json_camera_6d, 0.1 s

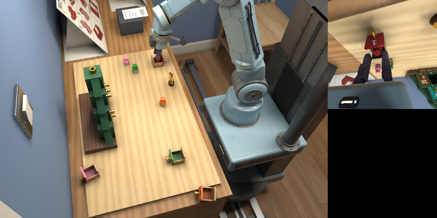R -25 -221 1190, -15 64 76, 26 76 -59, 26. Camera 1678, 0 -61 -79
{"arm": {"position": [-0.025, -0.221, 1.190], "rotation": [0.953, -0.111, 0.283, 0.265, 0.763, -0.590], "gripper": 0.026}}

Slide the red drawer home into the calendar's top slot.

{"arm": {"position": [-0.013, -0.227, 1.186], "rotation": [0.935, -0.027, 0.354, 0.249, 0.762, -0.598], "gripper": 0.026}}
